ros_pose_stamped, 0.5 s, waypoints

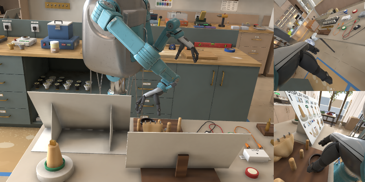R 290 -230 83, 13 -51 -85, -93 -35 7, 90, tips 16 -7 124, 21 96 127, 4 100 125. L 370 177 277, 0 0 -100, -100 0 0, 96, tips 15 12 123, 21 -106 124, 4 -106 125. Base. Camera 645 -1321 686, -33 86 -39, 92 38 5
right_pose: {position: {x: 0.2901, y: -0.2301, z: 0.0832}, orientation: {x: 0.797, y: -0.540, z: 0.203, w: 0.180}}
right_gripper: {position: 0.0903}
right_thumb: {thumb_x: 0.0158, thumb_y: -0.0072, thumb_z: 0.1241}
right_index: {index_x: 0.0208, index_y: 0.0963, index_z: 0.1270}
right_middle: {middle_x: 0.0037, middle_y: 0.1000, middle_z: 0.1253}
left_pose: {position: {x: 0.3698, y: 0.1766, z: 0.2775}, orientation: {x: 0.707, y: -0.707, z: 0.000, w: 0.000}}
left_gripper: {position: 0.0960}
left_thumb: {thumb_x: 0.0151, thumb_y: 0.0120, thumb_z: 0.1231}
left_index: {index_x: 0.0212, index_y: -0.1057, index_z: 0.1242}
left_middle: {middle_x: 0.0041, middle_y: -0.1062, middle_z: 0.1253}
base: {forward: 0.0000, left: 0.0000, turn_left: 0.000}

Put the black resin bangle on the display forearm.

right_pose: {position: {x: 0.2869, y: -0.2235, z: 0.0691}, orientation: {x: 0.797, y: -0.541, z: 0.203, w: 0.177}}
right_gripper: {position: 0.0899}
right_thumb: {thumb_x: 0.0153, thumb_y: -0.0066, thumb_z: 0.1241}
right_index: {index_x: 0.0209, index_y: 0.1000, index_z: 0.1253}
right_middle: {middle_x: 0.0037, middle_y: 0.1002, middle_z: 0.1253}
left_pose: {position: {x: 0.3698, y: 0.1763, z: 0.2776}, orientation: {x: 0.707, y: -0.707, z: 0.000, w: 0.000}}
